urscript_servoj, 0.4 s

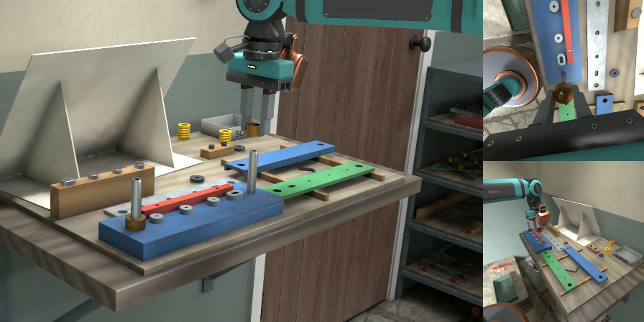R joints -44 -9 102 0 86 104, 426 350 170, 0 0 -100, 87 50 0, 30. Base. Camera -734 896 493, 87 -39 -29, -39 -92 7
servoj([-0.7631, -0.1540, 1.7881, 0.0043, 1.5050, 1.8125])
rq_move(185)
set_base([0.000, 0.000, 0.0000])

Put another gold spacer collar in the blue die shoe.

servoj([-0.7625, -0.1537, 1.8546, 0.0042, 1.4374, 1.8119])
rq_move(253)
